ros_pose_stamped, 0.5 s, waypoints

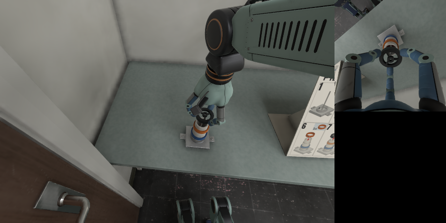R 327 66 984, 1 -2 -100, 94 33 0, 48, tips 0 -32 146, 29 16 146, -28 15 146. Base. Camera 62 204 1365, 60 -4 -80, -8 -100 0
pose: {position: {x: 0.3274, y: 0.0661, z: 0.9841}, orientation: {x: 0.580, y: 0.815, z: -0.004, w: 0.008}}
gripper: {position: 0.0481}
thumb: {thumb_x: 0.0000, thumb_y: -0.0315, thumb_z: 0.1462}
index: {index_x: 0.0287, index_y: 0.0164, index_z: 0.1461}
middle: {middle_x: -0.0276, middle_y: 0.0154, middle_z: 0.1464}
base: {forward: 0.0000, left: 0.0000, turn_left: 0.000}

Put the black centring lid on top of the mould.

pose: {position: {x: 0.3269, y: 0.0681, z: 0.9808}, orientation: {x: 0.583, y: 0.812, z: 0.000, w: 0.005}}
gripper: {position: 0.0337}
thumb: {thumb_x: 0.0000, thumb_y: -0.0213, thumb_z: 0.1429}
index: {index_x: 0.0147, index_y: 0.0089, index_z: 0.1408}
middle: {middle_x: -0.0131, middle_y: 0.0079, middle_z: 0.1410}
base: {forward: 0.0000, left: -0.0003, turn_left: 0.000}
